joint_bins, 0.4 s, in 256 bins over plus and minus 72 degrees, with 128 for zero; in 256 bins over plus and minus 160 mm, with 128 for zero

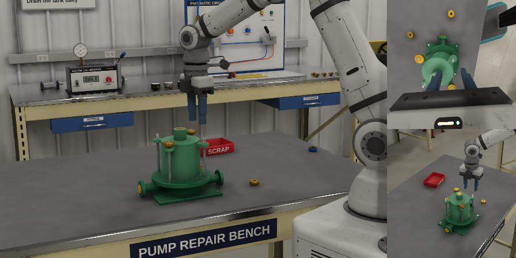R joints -12 21 98 -1 61 114, 572 104 226, 0 -1 -100, -98 21 0, 46. Torso joints 569. Camera -557 1069 544, 74 -63 -23, -65 -76 -2

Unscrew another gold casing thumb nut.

116 140 116 129 128 195 107 128
